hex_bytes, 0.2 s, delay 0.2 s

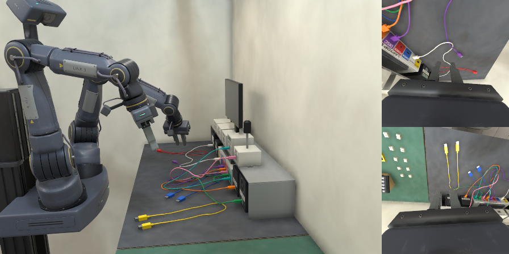R -120 247 899, 29 95 9, -28 0 96, 20. L -59 384 1410, 15 86 49, -96 1 29, 24. Base. Camera 521, -1 22 98, 100 4 0

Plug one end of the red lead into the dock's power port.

800800800800800800D1C6A38E99366D68025F7C86800800800
